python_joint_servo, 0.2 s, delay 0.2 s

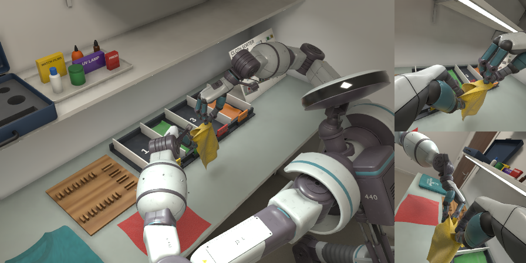R joints 130 34 -72 121 84 -64 28, 589 114 284, 7 14 -99, 44 88 15, 0, tips 22 50 153, 30 66 155, 6 62 153. L joints 129 84 -88 129 112 -41 41, 583 202 217, -20 -71 -68, -97 23 4, 0, tips 21 -52 154, 32 -65 155, 5 -63 155. Torso joints 310. Base. Camera -143 965 1131, 53 -57 -63, -72 -69 2
right.servo_j([2.263, 0.597, -1.262, 2.118, 1.466, -1.117, 0.496])
right.gripper.move(0.000)
right.move_thumb(0.022, 0.050, 0.153)
right.move_index(0.030, 0.066, 0.155)
right.move_middle(0.006, 0.062, 0.153)
left.servo_j([2.248, 1.468, -1.544, 2.244, 1.949, -0.713, 0.722])
left.gripper.move(0.000)
left.move_thumb(0.021, -0.052, 0.154)
left.move_index(0.032, -0.065, 0.155)
left.move_middle(0.005, -0.063, 0.155)
torso.move(0.310)
base.move(0.000, 0.000, 0.000)

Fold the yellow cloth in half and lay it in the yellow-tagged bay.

right.servo_j([2.263, 0.598, -1.262, 2.117, 1.466, -1.118, 0.495])
right.move_thumb(0.025, 0.074, 0.143)
right.move_index(0.029, 0.049, 0.147)
right.move_middle(0.007, 0.057, 0.150)
left.servo_j([2.313, 1.453, -1.481, 2.246, 1.862, -0.869, 0.754])
left.move_thumb(0.024, -0.081, 0.142)
left.move_index(0.029, -0.048, 0.147)
left.move_middle(0.007, -0.052, 0.150)
